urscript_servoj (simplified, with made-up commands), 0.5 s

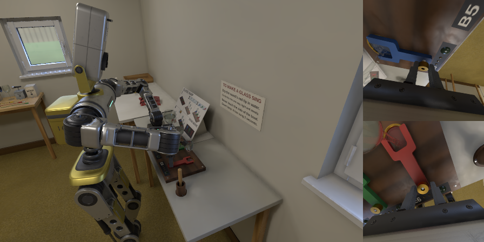R joints 78 8 -111 95 75 -69 -88, 352 21 51, 0 0 -100, -1 -100 0, 36. L joints 69 58 -108 123 -123 96 -2, 279 315 63, -11 46 -88, -97 -24 0, 26. Torso joints 462. Base. Camera 324 -833 746, 10 88 -46, 99 -14 -5
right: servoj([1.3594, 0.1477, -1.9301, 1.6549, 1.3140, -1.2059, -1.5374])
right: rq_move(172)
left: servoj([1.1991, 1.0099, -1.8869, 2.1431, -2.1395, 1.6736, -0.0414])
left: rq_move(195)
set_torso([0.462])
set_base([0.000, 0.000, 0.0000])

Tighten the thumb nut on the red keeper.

right: servoj([1.3327, 0.1545, -1.9015, 1.6509, 1.2929, -1.2342, -1.1924])
right: rq_move(221)
left: servoj([1.1869, 1.0043, -1.8932, 2.1286, -2.1516, 1.6627, -0.0412])
left: rq_move(219)
